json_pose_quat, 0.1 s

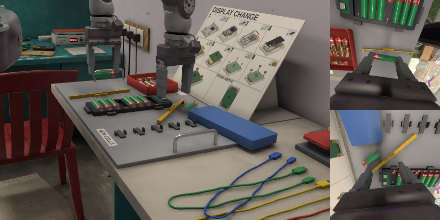R 526 -29 67, -2 -1 -100, -96 -27 2, 74. L 382 156 88, 0 -6 -100, -100 -4 0, 64. Base. Camera 115 -939 363, 37 87 -33, 92 -38 4
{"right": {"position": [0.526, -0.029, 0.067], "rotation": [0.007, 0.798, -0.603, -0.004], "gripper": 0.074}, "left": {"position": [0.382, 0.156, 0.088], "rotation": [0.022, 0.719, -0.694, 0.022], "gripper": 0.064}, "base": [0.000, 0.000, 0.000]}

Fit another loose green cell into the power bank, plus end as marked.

{"right": {"position": [0.560, -0.038, 0.068], "rotation": [0.002, 0.882, -0.471, -0.002]}, "left": {"position": [0.387, 0.117, 0.087], "rotation": [0.025, 0.537, -0.843, 0.037], "gripper": 0.052}}
